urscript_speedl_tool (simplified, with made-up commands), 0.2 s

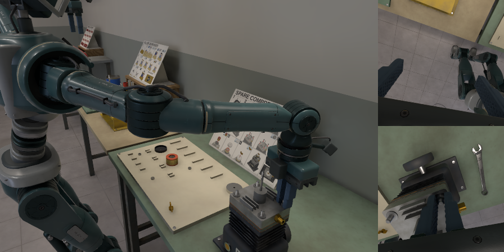R 224 411 508, 0 100 0, 38 0 -92, 12. L -516 93 1309, 0 100 0, 60 0 -80, 110. Base. Camera 605, 0 40 92, 100 0 0

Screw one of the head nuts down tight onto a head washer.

right: speedl(in_tool([0.000, 0.000, 0.000, 0.00, 0.00, 0.02]), a=5)
right: rq_move(192)
left: speedl(in_tool([0.000, 0.000, 0.000, 0.00, 0.00, 0.00]), a=5)
left: rq_move(0)
set_base([0.000, 0.000, 0.00])
